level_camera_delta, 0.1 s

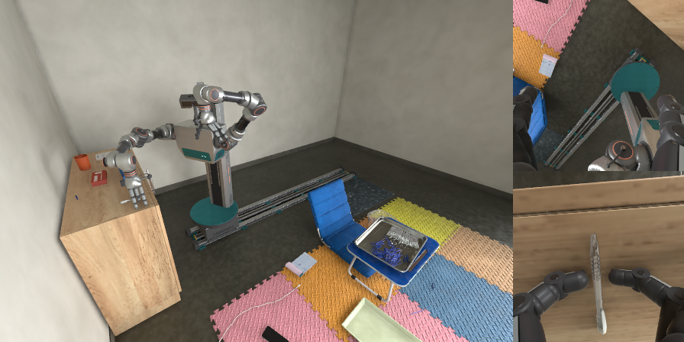R -669 701 1032, 0 100 0, 56 0 -83, 19, tips 0 -19 129, 23 103 129, 0 17 130, -23 103 129. L -262 392 1132, 0 100 0, -90 0 44, 126, tips 0 76 145, 23 -102 129, 0 -74 147, -23 -102 129. Base. Camera 1501, -1 46 89, 100 2 0

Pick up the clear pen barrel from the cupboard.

R500501500500500500493t500504500i500499500m500496500r500499500 L500500500t500500500i500500500r500500500 B500500500
